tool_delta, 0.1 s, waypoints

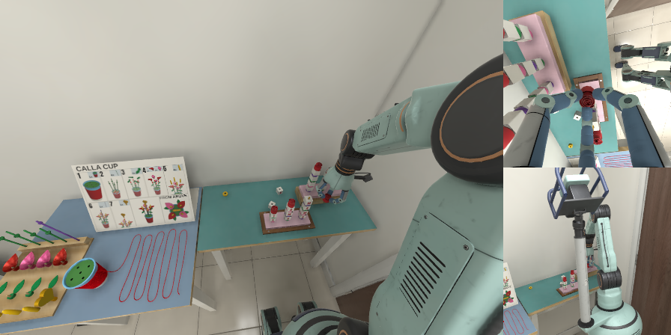R 297 539 370, 0 100 1, -57 1 -82, 20, tips 0 -16 147, 15 9 147, -17 10 146. Base. Camera 1523, 0 72 69, 100 0 0

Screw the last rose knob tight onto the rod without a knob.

R450541448499500482486t500505498i493497497m506497498 B500500500
